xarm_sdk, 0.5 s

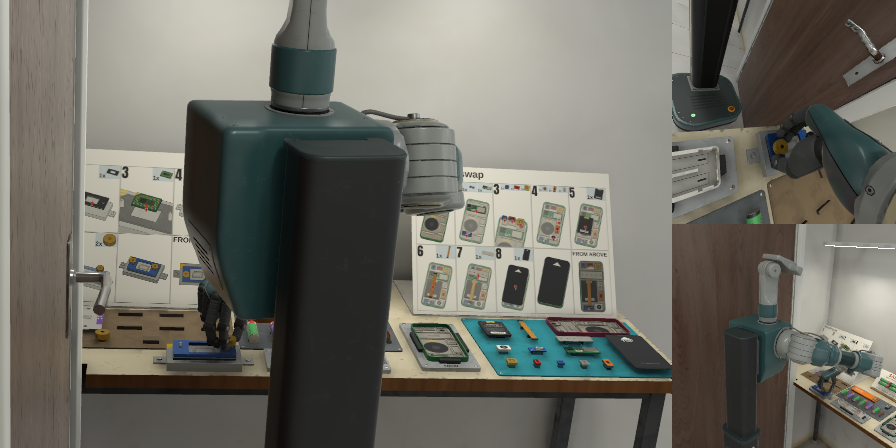R 491 -79 42, -2 3 -100, -62 78 4, 28, tips 15 25 124, 24 68 126, 6 68 126, -10 41 66, -22 40 59. Base. Camera -1098 444 768, 88 -39 -29, -38 -92 9
arm.set_servo_cartesian([491.0, -79.0, 42.5, 177.7, 0.0, -141.7])
arm.set_gripper_position(251)
arm.move_thumb(15.0, 25.1, 124.3)
arm.move_index(23.6, 68.3, 125.6)
arm.move_middle(6.1, 68.5, 125.7)
arm.move_ring(-10.2, 40.5, 65.7)
arm.move_little(-21.6, 39.8, 58.7)
base.move(0.0, 0.0, 0.0)

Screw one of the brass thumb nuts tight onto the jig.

arm.set_servo_cartesian([491.6, -78.1, 42.6, 177.7, 0.1, -77.0])
arm.set_gripper_position(254)
arm.move_thumb(14.8, 24.4, 123.5)
arm.move_index(23.6, 68.2, 125.6)
arm.move_middle(6.1, 68.4, 125.7)
arm.move_ring(-10.3, 40.6, 65.7)
arm.move_little(-21.6, 38.8, 59.7)
base.move(-0.1, 0.1, 0.0)
